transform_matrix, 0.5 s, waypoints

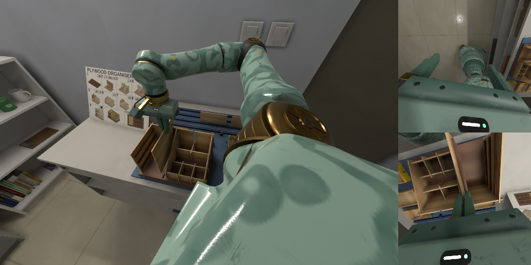R 383 -318 202, 0 0 -100, 96 27 0, 3. L 402 219 361, 0 0 -100, 0 -100 0, 110. Base. Head -62 46. Camera 109 -71 543, 33 -61 -72, -88 -48 0
right matrix: -0.267 0.964 0.002 0.383 0.964 0.267 0.005 -0.318 0.004 0.003 -1.000 0.202; gripper: 0.003
left matrix: 1.000 0.000 -0.002 0.402 0.000 -1.000 0.000 0.219 -0.002 0.000 -1.000 0.361; gripper: 0.110
base: 0.000 0.000 0.000
head: -1.075 0.800

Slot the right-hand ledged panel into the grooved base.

right matrix: -0.267 0.964 -0.002 0.382 0.964 0.267 0.012 -0.318 0.012 0.001 -1.000 0.159; gripper: 0.000
left matrix: 1.000 0.000 -0.003 0.402 0.000 -1.000 0.000 0.219 -0.003 0.000 -1.000 0.361
base: 0.000 0.000 0.001
